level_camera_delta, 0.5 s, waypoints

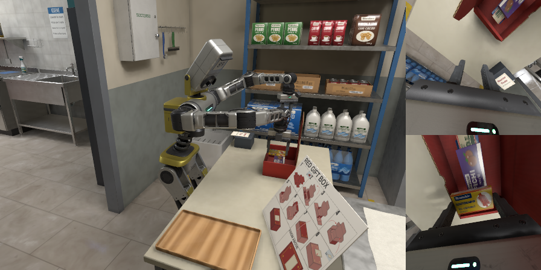R 391 581 1242, -1 100 -1, 94 1 -35, 83. L 495 449 1496, 0 100 0, -99 0 -17, 38. Base. Camera 700, 0 36 93, 100 0 0

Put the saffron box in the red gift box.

R533498544500499499490 L500499499500499500500 B501500500
